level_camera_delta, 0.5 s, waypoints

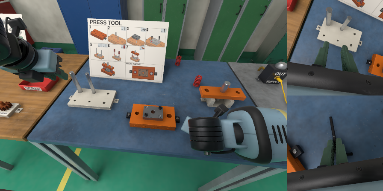R 212 441 243, 34 81 48, 82 0 -57, 6. L -275 251 332, -2 84 55, 100 0 3, 28. Base. Head 7 46. Camera 457, 0 72 70, 100 0 0

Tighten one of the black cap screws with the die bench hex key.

R497471500492476504494 L500500500 B500500500 E499500
